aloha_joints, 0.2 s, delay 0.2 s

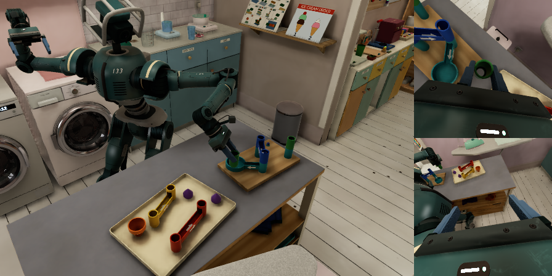R joints 59 79 10 123 -45 90 0, 266 -245 473, 41 73 -55, 89 -46 5, 110. L joints 84 118 -89 121 -131 91 99, 215 653 171, -5 65 -76, 100 7 0, 35. Torso joints 369. Base. Camera 1092 899 889, -76 -32 -57, -39 92 1
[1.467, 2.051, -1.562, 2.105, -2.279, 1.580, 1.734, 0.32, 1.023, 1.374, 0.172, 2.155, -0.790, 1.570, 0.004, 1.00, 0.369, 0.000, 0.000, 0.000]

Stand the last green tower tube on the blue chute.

[1.494, 2.122, -1.510, 2.011, -2.241, 1.714, 1.778, 0.00, 1.018, 1.371, 0.179, 2.157, -0.791, 1.572, 0.006, 1.00, 0.369, 0.000, 0.000, 0.000]
